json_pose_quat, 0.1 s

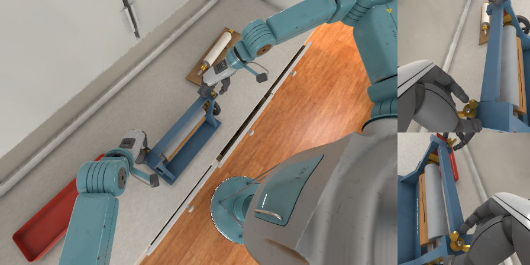R 464 -139 248, 0 0 -100, 65 76 0, 26, tips 15 18 124, 15 74 125, 6 43 74. L 508 159 249, 0 0 -100, -64 77 0, 18, tips 15 -24 124, 16 -70 125, 6 -44 73. Base. Camera 289 176 801, 21 -29 -93, -79 -61 1
{"right": {"position": [0.464, -0.139, 0.248], "rotation": [0.001, -0.346, -0.938, -0.002], "gripper": 0.026, "thumb": [0.015, 0.018, 0.124], "index": [0.015, 0.074, 0.125], "middle": [0.006, 0.043, 0.074]}, "left": {"position": [0.508, 0.159, 0.249], "rotation": [0.001, 0.337, -0.941, 0.000], "gripper": 0.018, "thumb": [0.015, -0.024, 0.124], "index": [0.016, -0.070, 0.125], "middle": [0.006, -0.044, 0.073]}, "base": [0.000, 0.000, 0.000]}

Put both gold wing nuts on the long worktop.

{"right": {"rotation": [0.001, -0.347, -0.938, -0.003], "gripper": 0.012, "thumb": [0.016, 0.025, 0.123], "index": [0.016, 0.067, 0.124]}, "left": {"position": [0.509, 0.159, 0.249], "gripper": 0.021, "thumb": [0.015, -0.022, 0.125], "index": [0.015, -0.072, 0.126], "middle": [0.006, -0.044, 0.075]}}
